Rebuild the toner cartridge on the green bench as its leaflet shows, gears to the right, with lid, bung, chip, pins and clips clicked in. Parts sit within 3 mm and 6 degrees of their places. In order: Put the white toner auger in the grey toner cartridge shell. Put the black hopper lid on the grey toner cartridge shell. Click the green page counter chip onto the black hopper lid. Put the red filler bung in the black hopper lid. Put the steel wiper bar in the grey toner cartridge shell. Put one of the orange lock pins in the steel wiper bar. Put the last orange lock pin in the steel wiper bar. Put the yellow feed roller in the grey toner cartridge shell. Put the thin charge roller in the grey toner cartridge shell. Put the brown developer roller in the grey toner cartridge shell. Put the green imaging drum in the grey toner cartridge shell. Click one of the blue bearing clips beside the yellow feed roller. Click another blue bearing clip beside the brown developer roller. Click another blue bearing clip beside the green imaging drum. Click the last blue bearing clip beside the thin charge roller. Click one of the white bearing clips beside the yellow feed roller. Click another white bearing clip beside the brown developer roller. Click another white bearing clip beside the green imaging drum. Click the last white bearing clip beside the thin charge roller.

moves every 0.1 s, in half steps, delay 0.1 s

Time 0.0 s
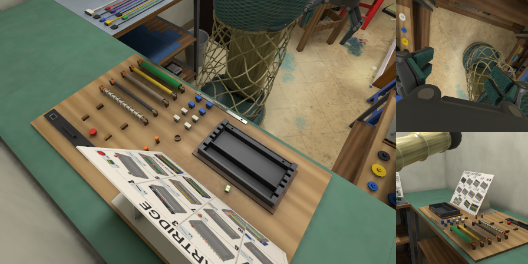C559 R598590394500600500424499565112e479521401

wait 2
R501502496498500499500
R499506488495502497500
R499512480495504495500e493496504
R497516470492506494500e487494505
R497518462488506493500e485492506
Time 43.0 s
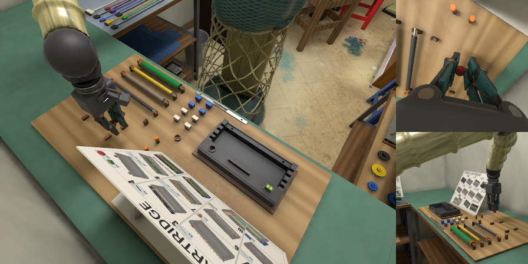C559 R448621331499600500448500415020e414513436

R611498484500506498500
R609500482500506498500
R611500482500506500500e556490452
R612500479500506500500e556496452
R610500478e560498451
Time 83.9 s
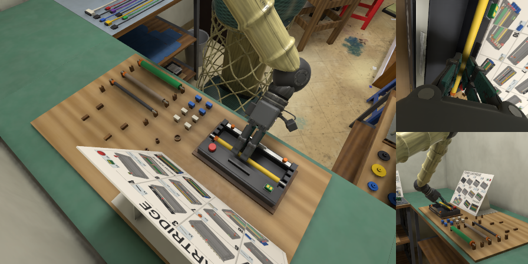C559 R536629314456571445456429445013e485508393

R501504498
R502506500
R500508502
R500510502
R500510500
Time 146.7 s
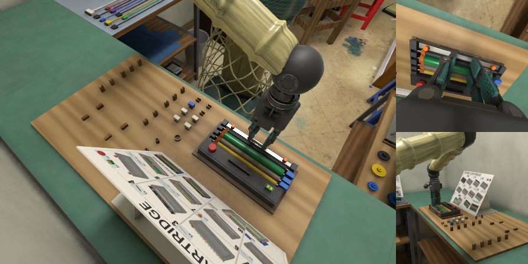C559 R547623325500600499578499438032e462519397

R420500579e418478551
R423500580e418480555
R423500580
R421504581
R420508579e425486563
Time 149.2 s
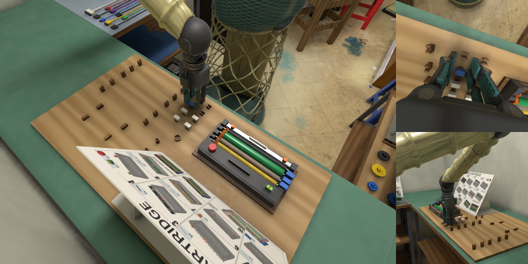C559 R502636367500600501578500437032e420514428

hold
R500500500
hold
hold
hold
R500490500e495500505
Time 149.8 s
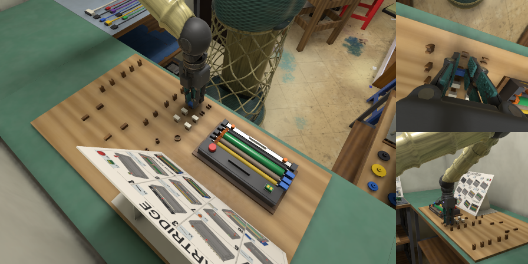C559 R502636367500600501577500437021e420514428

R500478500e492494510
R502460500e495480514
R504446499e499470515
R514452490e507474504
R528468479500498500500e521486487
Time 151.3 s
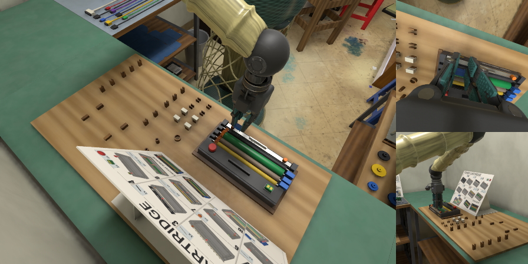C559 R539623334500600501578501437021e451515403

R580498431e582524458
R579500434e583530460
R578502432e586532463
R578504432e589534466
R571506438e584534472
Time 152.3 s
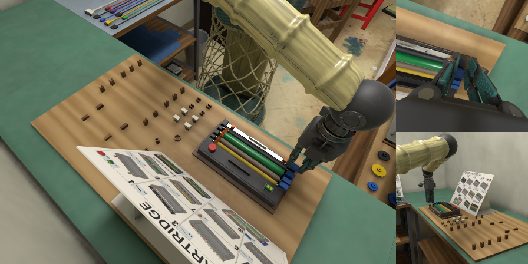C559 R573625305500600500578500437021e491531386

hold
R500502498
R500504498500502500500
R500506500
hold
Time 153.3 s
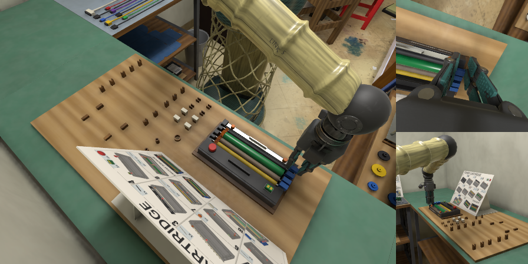C559 R573628305500600500578500437021e492532386

R500510498
R500512500
R500514500
R500518500
R500522498
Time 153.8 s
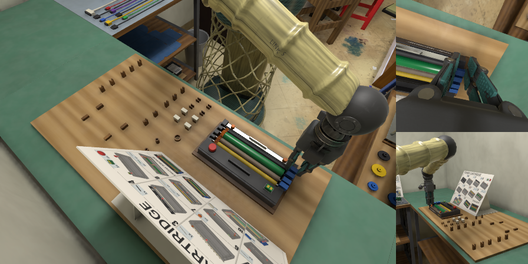C559 R573629305500600499577500437021e493532385

R500528498
R500530498
R500502498
hold
hold
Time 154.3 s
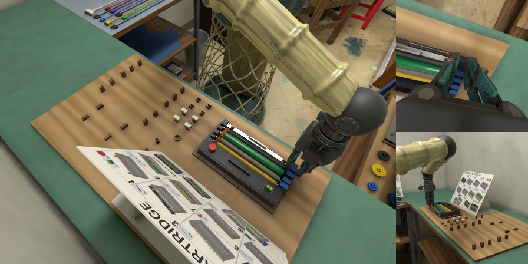C559 R573630305500600500577500437021e493532385

hold
hold
hold
R500500500500500500500
hold
hold
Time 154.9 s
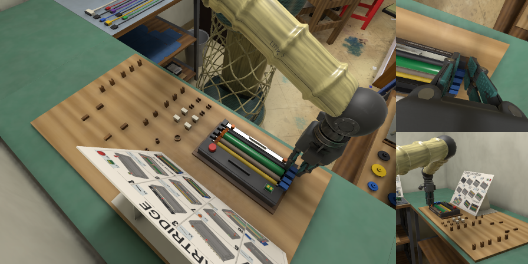C559 R573630305499600500577500437021e493532385

hold
R500500500500500500510
R500500500500500500508
hold
hold
R500500500
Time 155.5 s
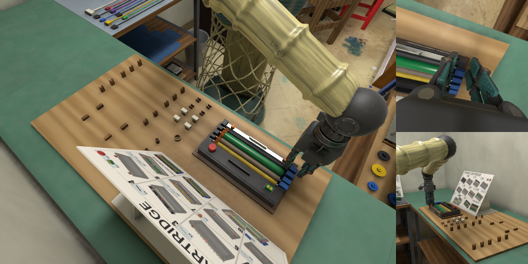C559 R573630305499600500577500437029e493532385

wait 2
R500490500
R498478500501500498500
R495468503
R486466512500498500503
R466476529e454472513
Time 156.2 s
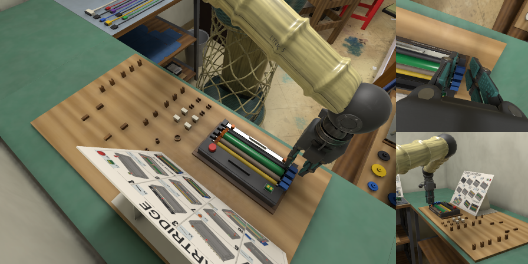C559 R573626305500600500577500437029e492530386

R443488545e429472519
R423496556e412470527
R412498562e405468533
R411500567e406470537
R412500569e407470543
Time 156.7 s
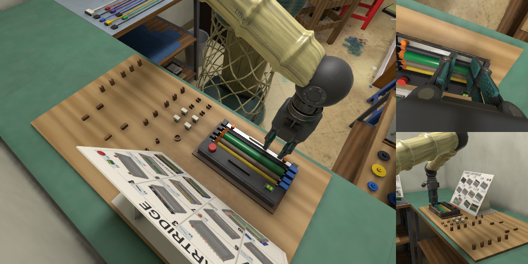C559 R556622317500600499578499437032e472521392

R411500567e410474546
R411500565e413476548
R411500567e416478551
R409502567502498500500e417480555
R409508567e419488556
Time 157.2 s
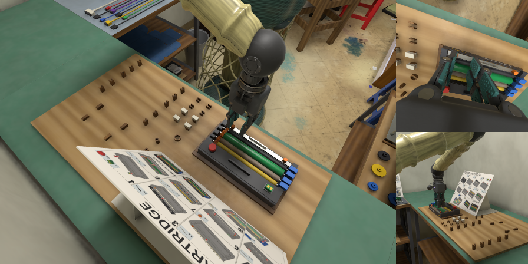C559 R533622336500600499578499437032e448513406

R411516565e425492557
R420526560e434500551
R432530551e444506542
R453526534e463508527
R476516518
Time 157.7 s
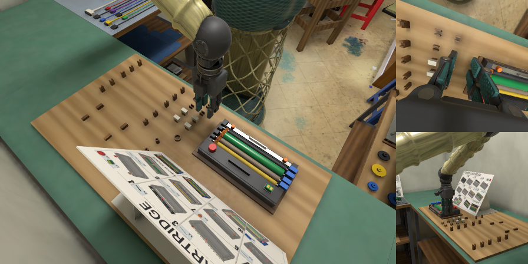C559 R510627353501600500578499438032e429512420

R491506506502500501500
hold
hold
R497506497
R494510491500502500500
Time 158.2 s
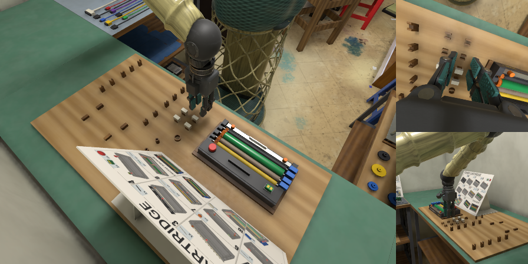C559 R507629355501600501578500438032e426512422

R493516489
R493518489498502500500
R494518493
R497514497
R500510500
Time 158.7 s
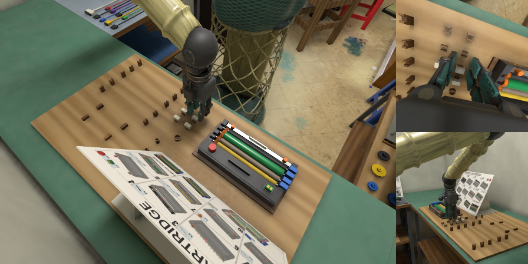C559 R505634353501600500578500437032e427515421

R502508500
hold
hold
R500500500500500500468
hold
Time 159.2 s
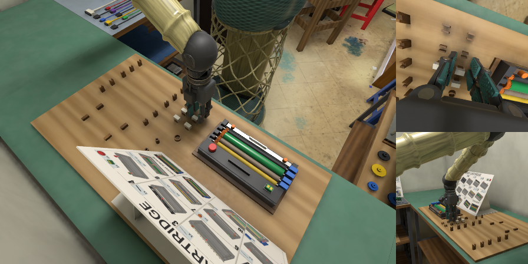C559 R505635352500600500578500437032e427515420

hold
hold
hold
hold
R500490502e497500503
R500478502e496494507
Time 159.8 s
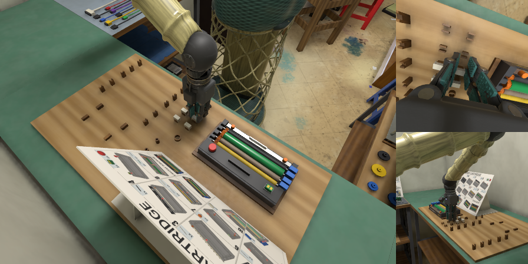C559 R505635352500600500578500437021e427515421

R500462500e498480511
R501448498e501474512
R509450487e507478504
R518466473e518488489
R531486449e535506467
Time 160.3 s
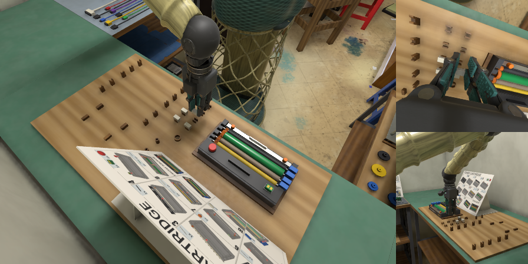C559 R506625351501600500577499437021e427511423

R544498428e549520449
R548508425e557526445
R543510432e552524452
R530508456498500500500e536518469
R515504478
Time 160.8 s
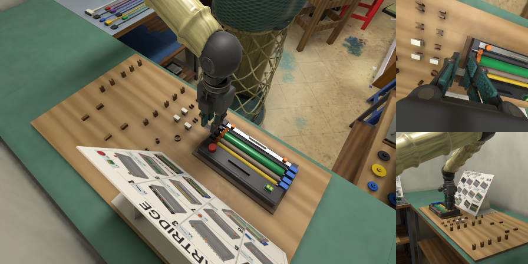C559 R516625334500600501577501437021e439515411

R504500491
hold
hold
hold
R500502500
R498504500
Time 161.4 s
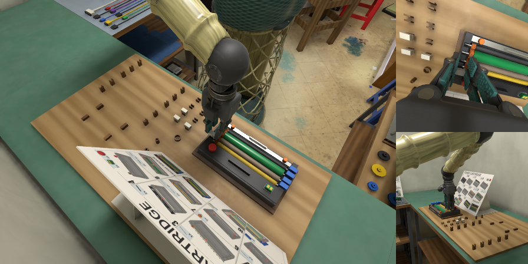C559 R518625331500600500578500437021e441516409

R498506500
hold
R500504500
R500508502
R499510502
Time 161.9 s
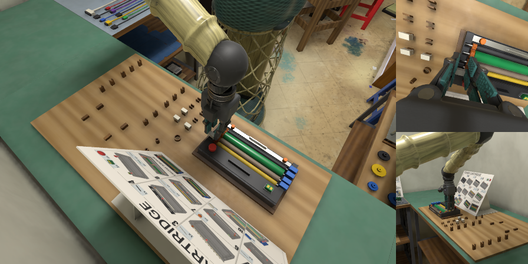C559 R518626331500600500578500437021e441517409

R499510502
R499510502
R500510500
R500512500
R500514500
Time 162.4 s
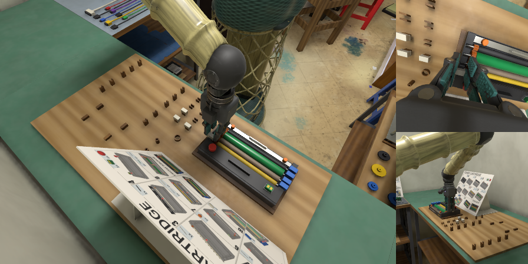C559 R517629331500600500578500437021e441518408

R500520500
R500524500
R500528500
R500532500e496528493
R500500500502500500500e498502500
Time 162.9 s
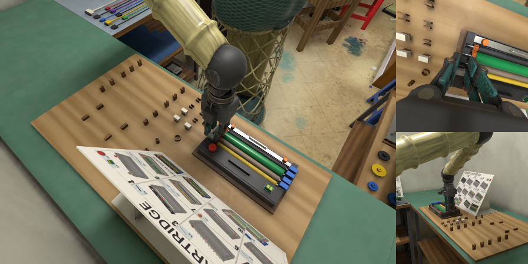C559 R517629331499600499577500437021e442517408

Re500494502
hold
hold
hold
hold
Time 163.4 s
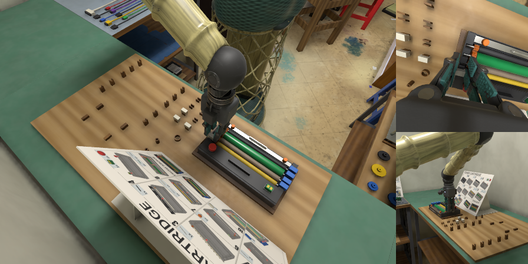C559 R517630331499600500578500437021e442518408

R500500500
hold
hold
hold
R500500500500500500510
R500500500500500500508
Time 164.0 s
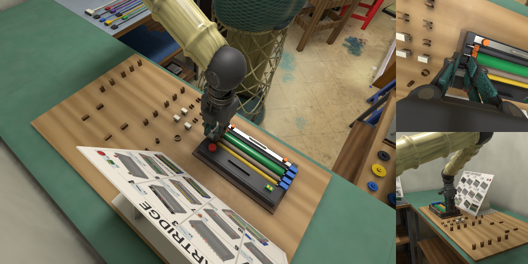C559 R517630331499600500578500437021e442518408

hold
hold
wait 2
R500490500
R500478502502500500500
R496468507
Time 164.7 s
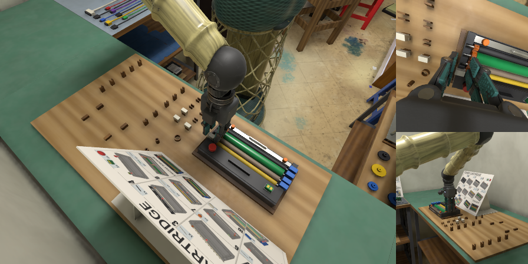C559 R517629331499600500578500437029e442517408

R487466513500500498503
R466482531500498498500e462488532
R449506551e448496539
R438522560e443500545
R442528557502500500500e445502544
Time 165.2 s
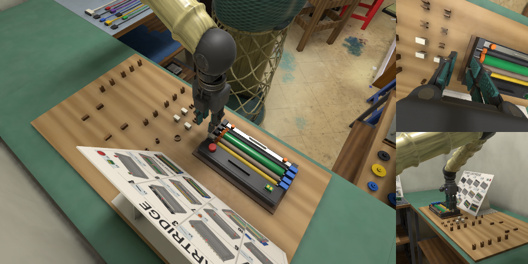C559 R509625340501600500578500437032e431513418

R460524540e462506530
R478514522
R492506510
hold
hold
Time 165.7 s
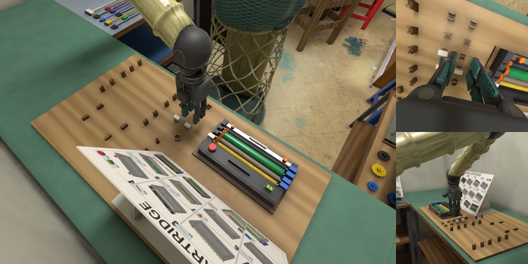C559 R501629348501600501578500438032e426514422

hold
R497504495
R493510489
R491516488
R493520489498502500500
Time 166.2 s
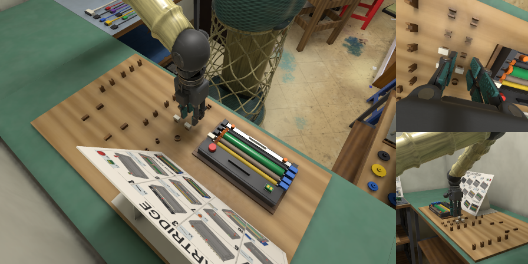C559 R500631346501600501578500438032e426515422

R496520493
R497516497
R500510498
R500506500
hold
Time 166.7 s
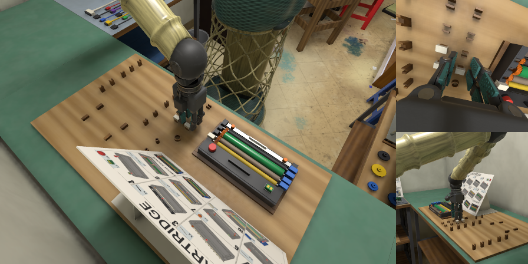C559 R499635345501600500578500437032e426517420

hold
R500500500500500500468
hold
hold
hold
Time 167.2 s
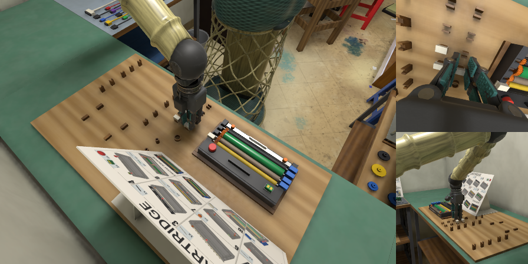C559 R499635345501600500578500437021e426517420

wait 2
R502490500e499500502
R502476501e498492507
R500454502e500476510
R504436499e499466515
R519432491e510468506
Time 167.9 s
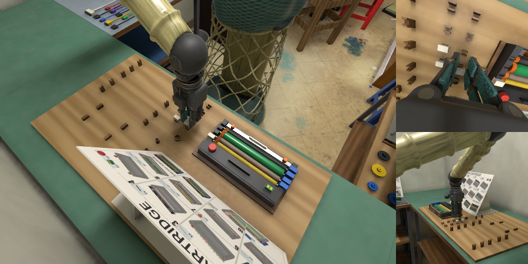C559 R499630345500600500578500437021e426514422

R537440483e526474490
R562472469e547492464
R583504460e563510444
R579528462e562524442
R563534471e550526453
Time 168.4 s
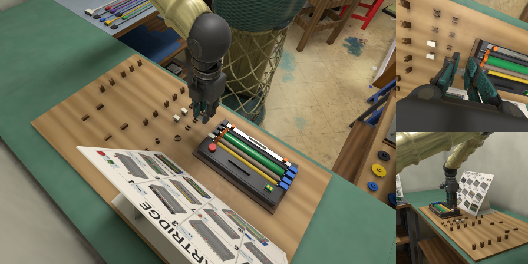C559 R512619339500600501578500437021e435510416

R535526483e528520473
R513514493
R502506500500500500500
hold
hold
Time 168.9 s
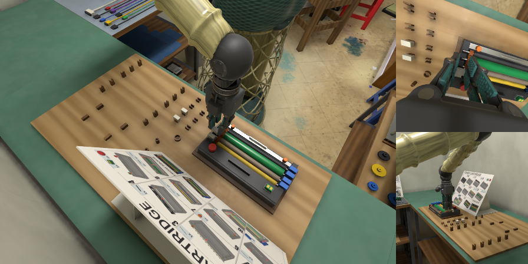C559 R520625334500600500578500437021e442514409

R500502500
R500504500
R500506500
hold
R500504500
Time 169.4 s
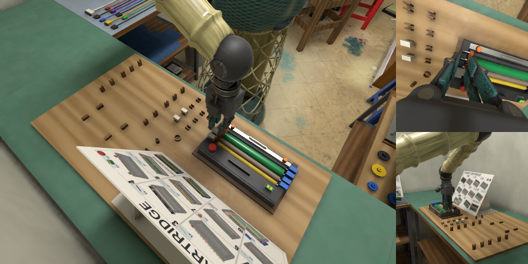C559 R520626334500600501578500437021e442515409

R500506500
R499510502
R499510502
R499510502
R499510502
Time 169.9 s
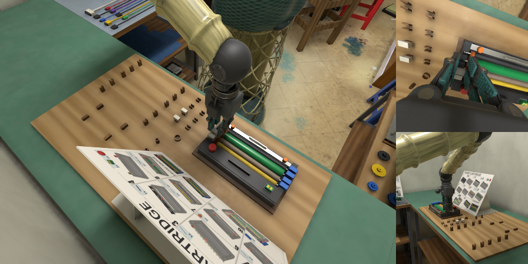C559 R520628335500600501578500437021e442515408

R500510500
R500514500
R502518500
R500524500
R500528500
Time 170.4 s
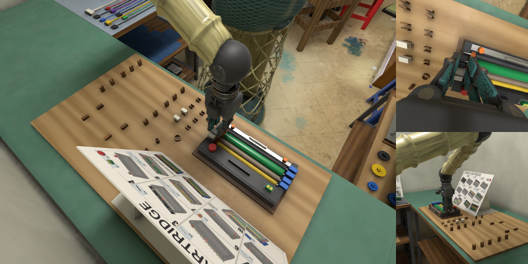C559 R520629335499600500577500437021e443515408

R500502498500500500500
R500500500502500500500
hold
hold
hold
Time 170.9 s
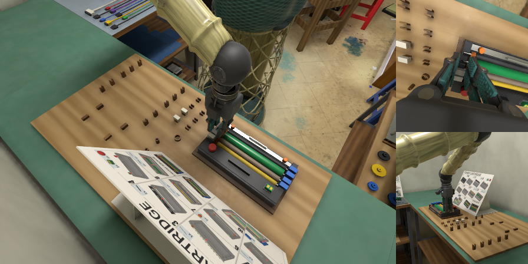C559 R520629335499600500578500437021e443515408

hold
R500498500500500500510
R500498500501500498508
hold
hold
R502500500
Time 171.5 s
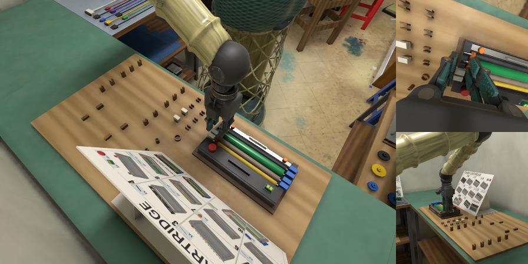C559 R520629335501600500578500437029e443515408

hold
hold
hold
R500494500
R500486500
R499476502
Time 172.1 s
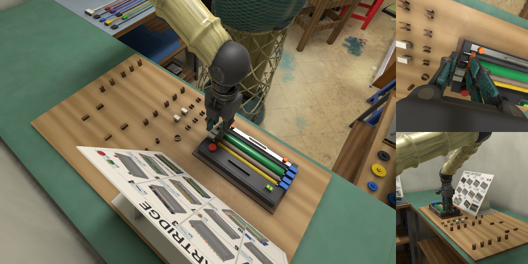C559 R520629335501600500578500437029e443515408

R496470507
R484476520e480484519
R470486538500498502503e466486529
R453496554e454484540
R444504567e444482550
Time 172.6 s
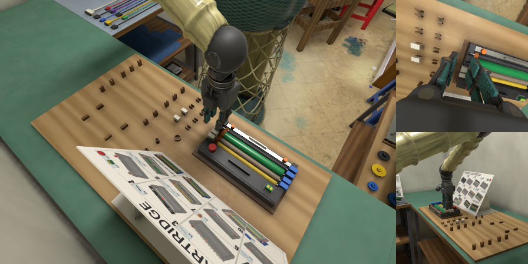C559 R517623339500600500578500437029e439511413

R442514574500500500500e439488556
R442520574e445494552
R447526564e453498544
R459526551500498500500e463502536
R473520533e477504522
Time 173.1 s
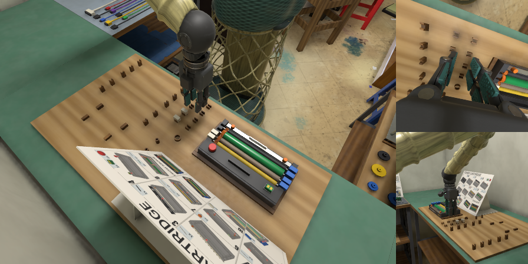C559 R502627358500600500578500438032e424508427

R487510515e490504509
R495504505
hold
hold
hold
R499504496
